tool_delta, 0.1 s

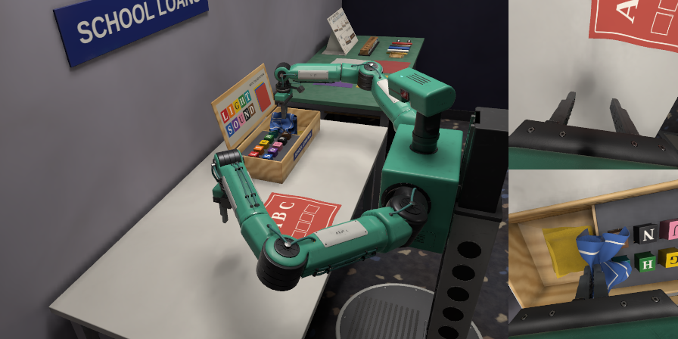R 85 809 1808, 0 100 0, -41 0 -91, 4. L -115 808 1037, 0 100 -1, 91 0 -41, 60. Base. Camera 961, -4 52 86, 100 7 0

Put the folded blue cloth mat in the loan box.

R501481513500500500498 L500500500 B500500500
